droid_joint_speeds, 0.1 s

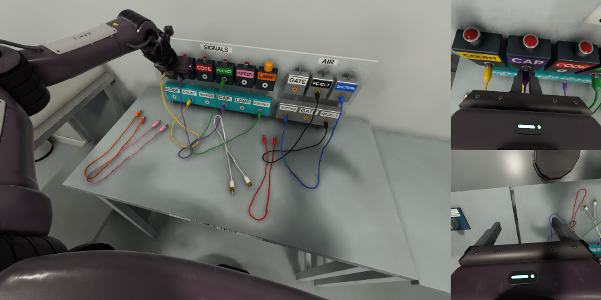R joints 12 146 5 111 -84 58 110, 344 -383 381, 0 0 -100, 0 100 0, 110. L joints 101 45 -106 65 -49 -4 -68, 755 345 183, 65 0 -76, 0 -100 1, 12. Torso joints 739. Base. Head 14 52. Camera 130 19 582, 59 15 -79, 24 -97 0

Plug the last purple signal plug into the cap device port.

[-0.01, 0.00, 0.01, 0.00, 0.00, 0.00, 0.01, 0.00, 0.02, 0.00, -0.01, -0.02, 0.01, 0.03, -0.08, 0.79, 0.000, -0.004, -0.001, 0.01, 0.00, 0.00]
